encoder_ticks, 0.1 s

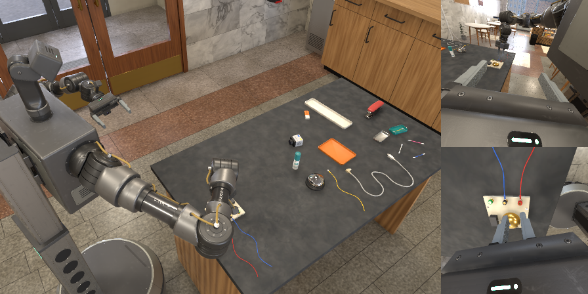R joints 46 75 -49 122 -83 -12 42, 395 -451 88, 16 8 -98, -99 3 -16, 24. L joints 37 52 -38 144 -38 12 -110, 322 70 302, -7 -99 -13, -99 8 -9, 110. Torso joints 742. Base. Camera -187 -976 1187, 53 49 -70, 68 -74 0
2573,2907,1487,3434,1100,1907,2527,24,2473,2636,1617,3681,1616,2180,802,110,742,0,0,2048

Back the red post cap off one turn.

2783,2875,1237,3401,1081,1931,2639,24,2473,2637,1618,3680,1616,2181,801,110,742,0,0,2048
